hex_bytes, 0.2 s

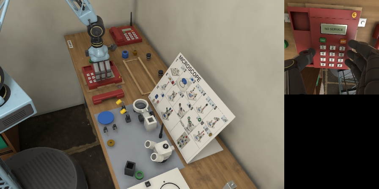R -191 863 992, -1 100 2, 39 2 -92, 83, tips 0 -56 176, 30 51 178, 0 51 178, -30 51 178. Base. Camera 933, 4 72 69, 100 -5 0

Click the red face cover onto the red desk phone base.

8008158057EA7F58007768007CA80780083C80B800838805800837806800800800
